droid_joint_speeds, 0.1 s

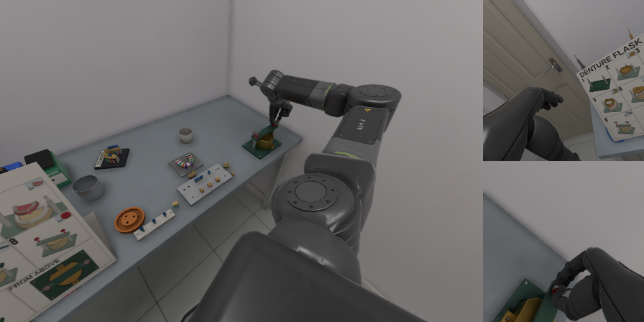R joints 70 101 -77 82 58 -76 91, 273 -772 874, 0 -1 -100, -19 -98 1, 11, tips 16 29 123, 24 50 124, 6 60 128, -10 43 56, -22 42 52. L joints 53 110 -29 137 74 -49 49, 396 362 1066, 34 0 -94, -94 0 -34, 96, tips 15 12 123, 21 -106 124, 4 -106 125, -13 -107 122, -28 -104 102. Torso joints 229. Base. Head -60 43. Camera 82 -73 1318, 30 -63 -72, -86 -50 9

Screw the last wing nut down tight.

[0.01, 0.00, -0.01, 0.00, 0.00, 0.00, 0.00, 0.70, -0.002, -0.050, 0.005, -0.004, 0.095, 0.008, -0.004, 0.071, -0.007, 0.000, -0.001, 0.021, 0.003, -0.010, 0.015, 0.00, 0.00, 0.01, 0.00, 0.00, -0.01, 0.00, 0.00, 0.000, 0.000, 0.000, 0.000, 0.000, 0.000, 0.000, 0.000, 0.000, 0.000, 0.000, 0.000, 0.000, 0.000, 0.000, 0.000, 0.000, 0.000, 0.00, 0.00, 0.00]
